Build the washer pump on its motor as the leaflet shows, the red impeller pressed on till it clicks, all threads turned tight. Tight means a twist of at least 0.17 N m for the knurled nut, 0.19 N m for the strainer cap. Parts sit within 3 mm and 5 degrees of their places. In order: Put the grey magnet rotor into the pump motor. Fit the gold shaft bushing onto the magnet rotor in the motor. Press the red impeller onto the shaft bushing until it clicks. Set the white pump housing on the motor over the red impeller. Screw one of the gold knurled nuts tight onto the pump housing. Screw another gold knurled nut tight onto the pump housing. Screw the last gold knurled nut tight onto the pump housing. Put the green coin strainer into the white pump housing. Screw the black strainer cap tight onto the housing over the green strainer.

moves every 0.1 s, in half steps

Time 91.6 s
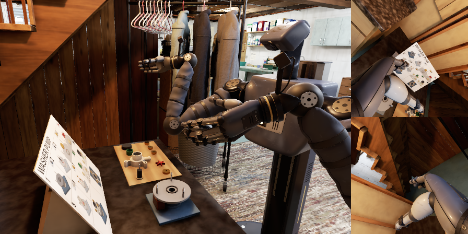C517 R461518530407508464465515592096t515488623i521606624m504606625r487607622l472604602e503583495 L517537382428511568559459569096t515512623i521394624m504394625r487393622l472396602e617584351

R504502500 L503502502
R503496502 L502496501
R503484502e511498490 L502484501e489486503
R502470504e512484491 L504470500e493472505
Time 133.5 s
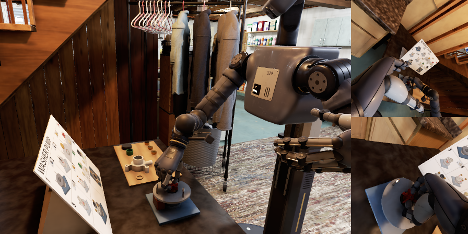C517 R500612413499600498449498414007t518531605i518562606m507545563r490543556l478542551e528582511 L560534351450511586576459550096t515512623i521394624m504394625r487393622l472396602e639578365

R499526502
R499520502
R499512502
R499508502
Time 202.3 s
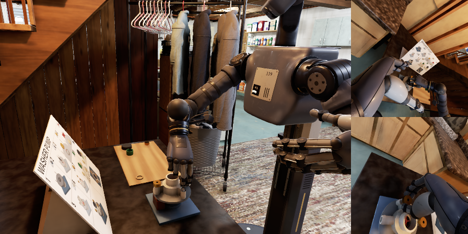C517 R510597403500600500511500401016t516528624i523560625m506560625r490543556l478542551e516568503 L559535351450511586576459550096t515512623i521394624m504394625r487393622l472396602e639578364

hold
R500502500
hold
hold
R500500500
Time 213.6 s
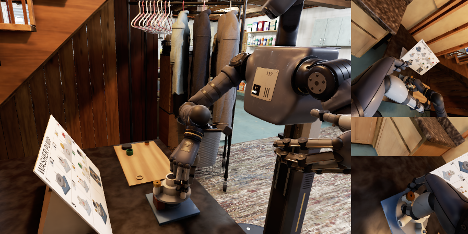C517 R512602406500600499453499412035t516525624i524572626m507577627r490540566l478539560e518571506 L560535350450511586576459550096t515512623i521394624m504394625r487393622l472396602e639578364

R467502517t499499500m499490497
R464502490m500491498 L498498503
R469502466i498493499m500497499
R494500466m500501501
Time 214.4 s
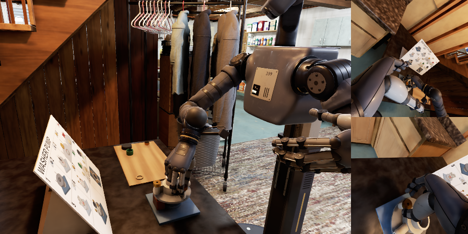C517 R510602399500600500452500412037t512517625i524570625m506569625r490540566l478539560e518569500 L559534351450512586576459550096t515512623i521394624m504394625r487393622l472396602e638578364

R516500472t507508500
R507500481t505510499
hold
R498500503t499500500
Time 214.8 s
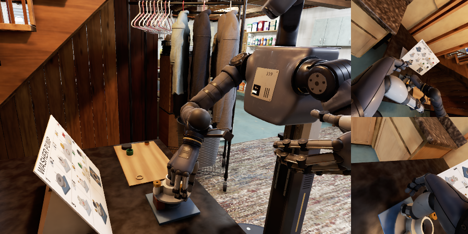C517 R511602396500600500452500412028t518526624i524570625m506570625r490540566l478539560e519569497 L560535350450511586576459550096t515512623i521394624m504394625r487393622l472396602e639578364

Rt498498500
hold
Rt498499500
R509500519t499499500
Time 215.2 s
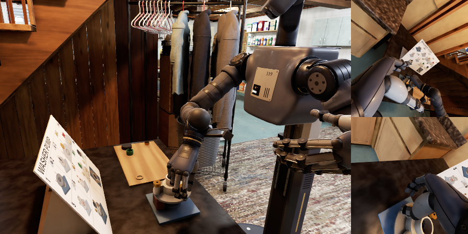C517 R511602396500600500452500412030t515524624i524570625m506570625r490540566l478539560e519569497 L560535350450511586576459550096t515512623i521394624m504394625r487393622l472396602e639578364

R524500554
R517500558
R490498536e488498532
R472502523
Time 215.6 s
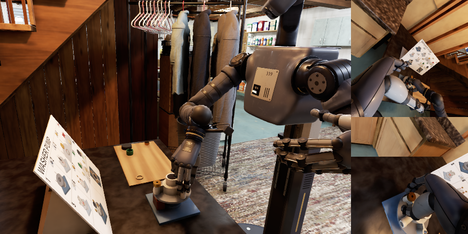C517 R513602405500600499453499412035t515524624i524570625m507577627r490540566l478539560e518571506 L560535350450511586576459550096t515512623i521394624m504394625r487393622l472396602e639578364

R465502524m499491498
R465502505i499498500m499490498
R461502475i498493500m500492498
R480498463i498493499m500499499
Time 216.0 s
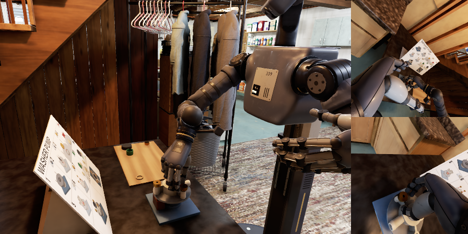C517 R506602404501600500452500412030t515524624i524570626m506567625r490540566l478539560e516569505 L559534351450512586576459550096t515512623i521394624m504394625r487393622l472396602e639578364

R509498473i499498500m500502500
R522500483i500501500m500503501
R525498482
R523500476t505504500
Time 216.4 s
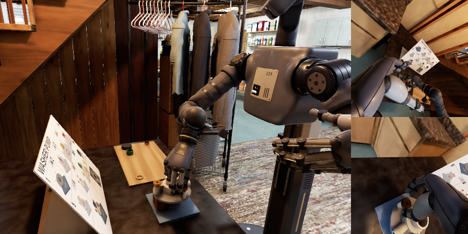C517 R509602400500600500452500412037t511518625i523570625m506570625r490540566l478539560e518569501 L559534351450512586576459550096t515512623i521394624m504394625r487393622l472396602e638578364

R519500472t506507500
R521500496t505509500
R526500539t503509499
R513500556t500502500
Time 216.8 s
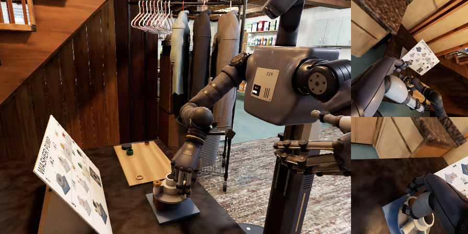C517 R514602403500600500452500412029t517526624i524570625m506570625r490540566l478539560e519571502 L560535350450511586576458550096t515512623i521394624m504394625r487393622l472396602e639578364

R488498540t498499500
R472500523t498498500
R468504523m499491498
R465502505m499490498
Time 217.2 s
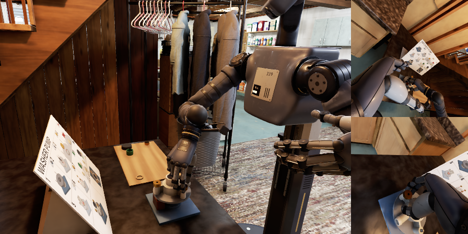C517 R510602407500600500453500412034t515524624i525576626m506571626r490540566l478539560e517571508 L560535350450511586576459550096t515512623i521394624m504394625r487393622l472396602e639578364

R461502475t500499500i498493499m499493498e491480472
R480500463i499493499m500499499
R509498473i500498500m500502500
R524498484i500501500
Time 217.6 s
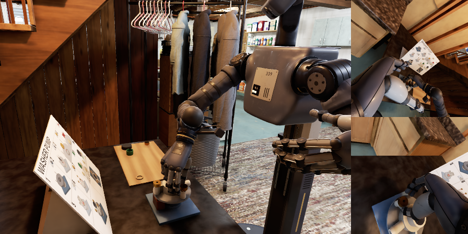C517 R507602402500600501452501412032t512521624i524569625m506569625r490540566l478539560e517569503 L559535350450511586576459550096t515512623i521394624m504394625r487393622l472396602e639578364

R525498482
R521498475t504504500i500501500
R519500472t505507499
R521500496t505509499
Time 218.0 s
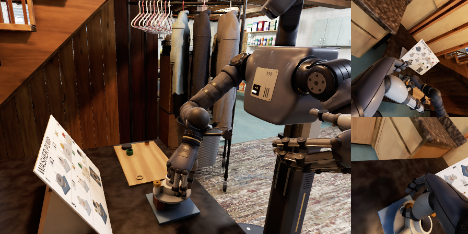C517 R511602397500600500452500412034t515520625i524570625m506569625r490540566l478539560e518569498 L560535351450511586576459550096t515512623i521394624m504394625r487393622l472396602e639578364

R528500540t503510499
R514500555t500503500
R488498540t499499500
R471502525
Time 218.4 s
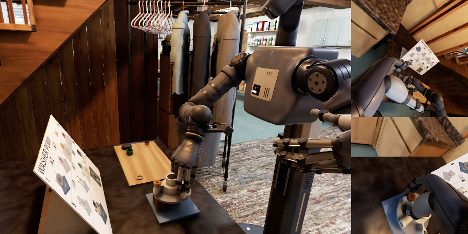C517 R513602406500600499453499412033t516525624i524571625m507577627r490540566l478539560e518571505 L560535351450511586576459550096t515512623i521394624m504394625r487393622l472396602e639578364

R467504525t499498500m499492498
R465502505m500491498
R462502473i498493499m500493498
R480500463i499493499m500499500 L498498503
